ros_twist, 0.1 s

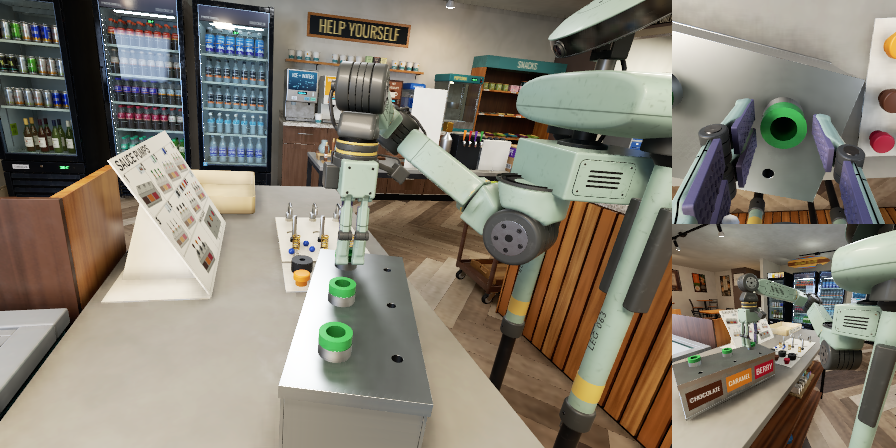R 574 127 160, 0 0 -100, 16 -99 0, 47. Base. Camera 607 688 397, -2 -94 -34, -100 -1 8

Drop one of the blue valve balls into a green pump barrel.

twist: {linear: {x: 0.019, y: -0.075, z: 0.079}, angular: {x: 0.00, y: 0.01, z: 0.13}}
gripper: {position: 0.047}
cmd_vel: {linear: {x: 0.000, y: 0.000}, angular: {z: 0.00}}
